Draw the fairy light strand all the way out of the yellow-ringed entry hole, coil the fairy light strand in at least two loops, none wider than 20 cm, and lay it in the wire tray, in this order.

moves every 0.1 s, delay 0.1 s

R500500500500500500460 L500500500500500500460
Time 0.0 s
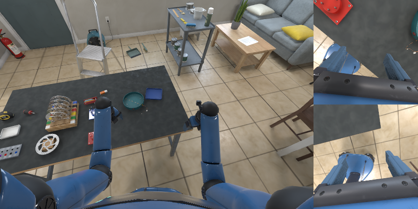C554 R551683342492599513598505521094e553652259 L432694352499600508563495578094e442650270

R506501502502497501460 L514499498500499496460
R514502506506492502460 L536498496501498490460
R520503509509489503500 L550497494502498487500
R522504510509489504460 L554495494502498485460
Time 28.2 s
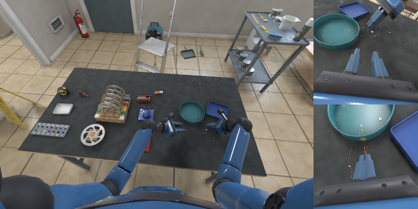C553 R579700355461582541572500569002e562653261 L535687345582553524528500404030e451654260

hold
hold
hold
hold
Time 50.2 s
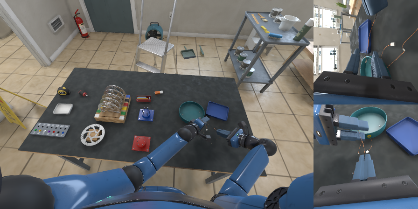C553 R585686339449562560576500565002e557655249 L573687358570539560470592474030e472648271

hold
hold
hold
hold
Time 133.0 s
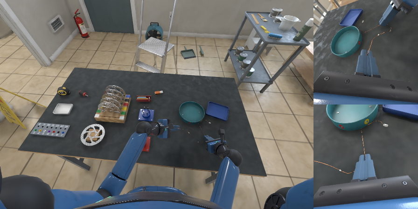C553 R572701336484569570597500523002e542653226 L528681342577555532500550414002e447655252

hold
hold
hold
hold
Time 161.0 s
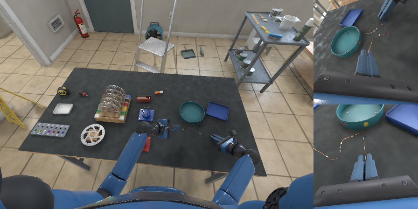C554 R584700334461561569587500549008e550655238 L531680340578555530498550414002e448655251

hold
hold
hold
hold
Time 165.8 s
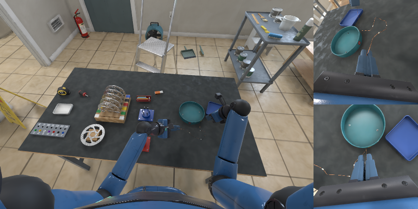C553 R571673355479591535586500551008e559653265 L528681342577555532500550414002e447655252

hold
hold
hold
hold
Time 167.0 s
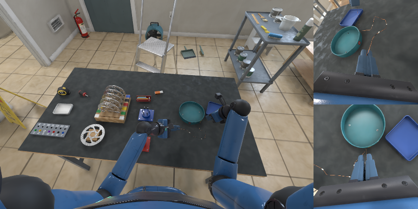C553 R571673355479591535586500551008e559653265 L528681342577555532500550414002e447655252

hold
hold
R499493500
R498489502501500501500
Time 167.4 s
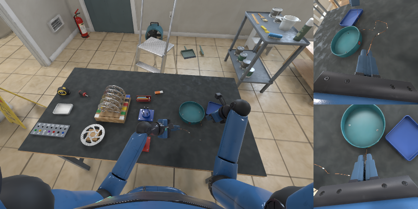C553 R571673355479591535586500551008e559653265 L528681342577555532500550414002e447655252

R498487503
R498487503502500501500
R497487504
R497487504
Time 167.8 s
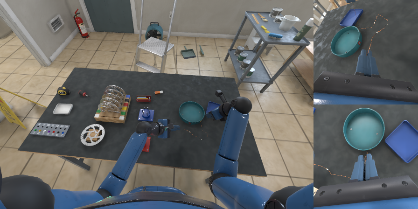C553 R570669356478590537586500551008e560652267 L528681342577555532500550414002e447655252

R496488505501500501500
R495490506502500501500
R495492508
R495493508502500501500
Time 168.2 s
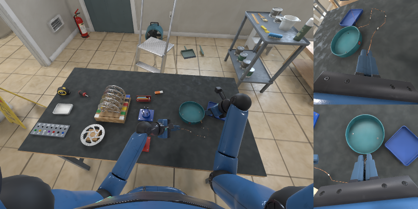C553 R568666359477589538586500551008e560651269 L528681342577555532500550414002e447655252

R494494508
R494495508
R494494508502500500500
R495494508502500501500
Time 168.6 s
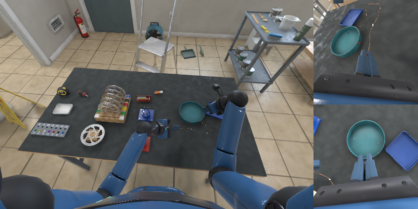C553 R566665364476589540586500551008e560650272 L528681342577555532500550414002e447655252

R497495504
hold
hold
hold
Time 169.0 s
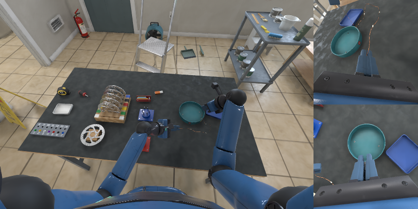C553 R565665366476588540586500551008e560650273 L528681342577555532500550414002e447655252

hold
hold
hold
hold
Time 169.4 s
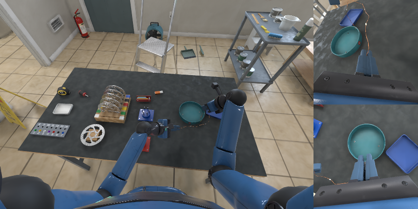C553 R565665366476588540586500551008e560650273 L528681342577555532500550414002e447655252

hold
hold
hold
hold
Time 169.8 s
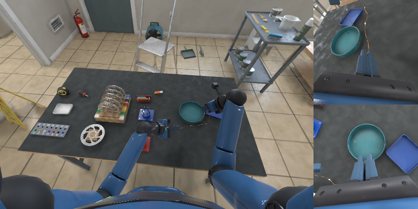C553 R565665366476588540586500551008e560650273 L528681342577555532500550414002e447655252

hold
hold
hold
hold
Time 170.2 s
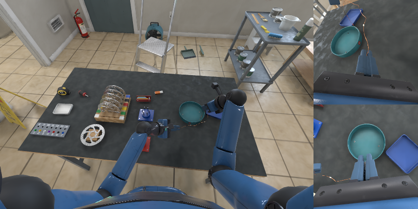C553 R565665366476588540586500551008e560650273 L528681342577555532500550414002e447655252

hold
hold
hold
hold
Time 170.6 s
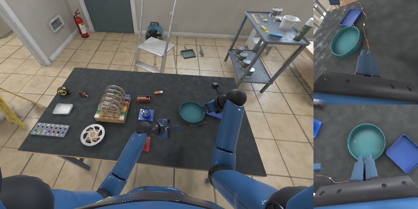C553 R565665366476588540586500551008e560650273 L528681342577555532500550414002e447655252

hold
hold
hold
hold
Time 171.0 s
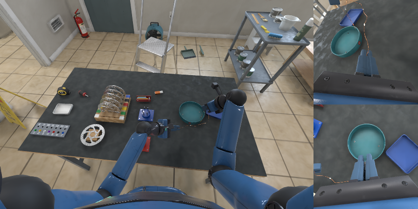C553 R565665366476588540586500551008e560650273 L528681342577555532500550414002e447655252

hold
hold
hold
R499496500
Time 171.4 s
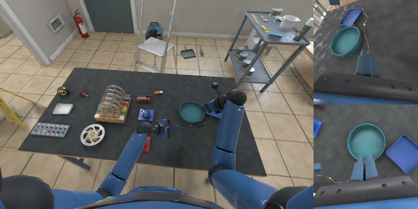C553 R565665366476588540586500551008e560650273 L528681342577555532500550414002e447655252

R496497504
R494498509
R493499512
R492499512
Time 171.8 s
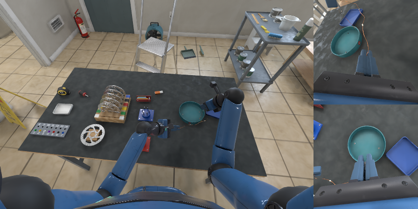C553 R563665369476588540586500551008e560650275 L528681342577555532500550414002e447655252

R492499512
R492499512
R492500512
R492501511
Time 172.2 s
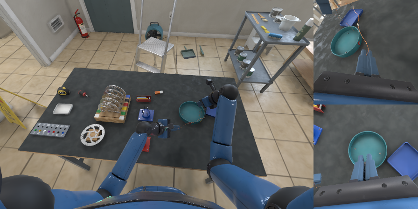C553 R560667374476588540586500551008e559648279 L528681342577555532500550414002e447655252

R492503511
R493504511
R493503511
R493503510
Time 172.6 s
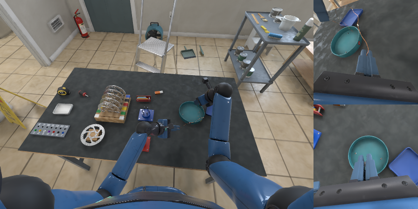C553 R557669380476588540586500551008e558647282 L528681342577555532500550414002e447655252

R495501506
hold
hold
hold
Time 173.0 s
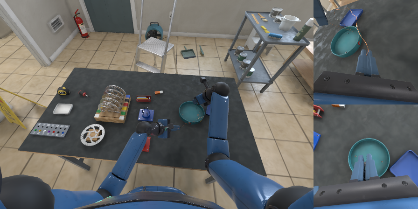C553 R555671382476588540586500551008e558646284 L528681342577555532500550414002e447655252

hold
hold
hold
hold
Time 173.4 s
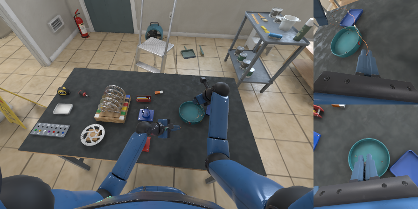C553 R555671382476588540586500551008e558646284 L528681342577555532500550414002e447655252

hold
hold
hold
hold
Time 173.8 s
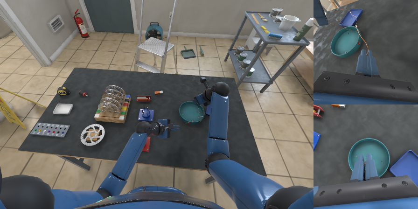C553 R555671382476588540586500551008e558646284 L528681342577555532500550414002e447655252

hold
hold
hold
hold
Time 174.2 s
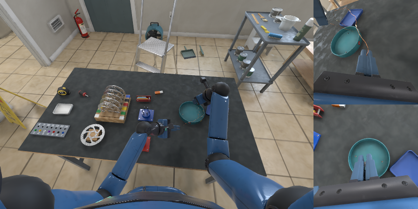C553 R555671382476588540586500551008e558646284 L528681342577555532500550414002e447655252

hold
hold
hold
hold
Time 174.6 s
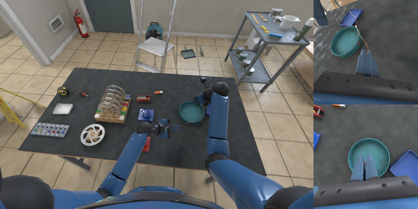C553 R555671382476588540586500551008e558646284 L528681342577555532500550414002e447655252

hold
hold
hold
hold
